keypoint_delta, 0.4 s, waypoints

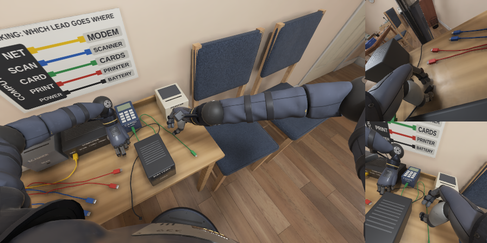R -38 523 338, -38 91 -17, -41 0 91, 20, tips 15 29 124, 24 64 125, 7 65 126, -10 40 66, -21 39 60. L -296 668 315, -11 99 -9, -60 0 80, 28, tips 15 -25 124, 24 -68 125, 7 -68 125, -10 -40 66, -21 -39 59. Base. Head 9 54. Camera 684, 0 81 58, 100 0 0

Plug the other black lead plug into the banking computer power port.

R500500500502500496498500504t500500500i499500501m501500500r500500500l500500500 L501499499497500503502500495t500500500i500501500m500501500r500500500l500500500 B500500500 E500500
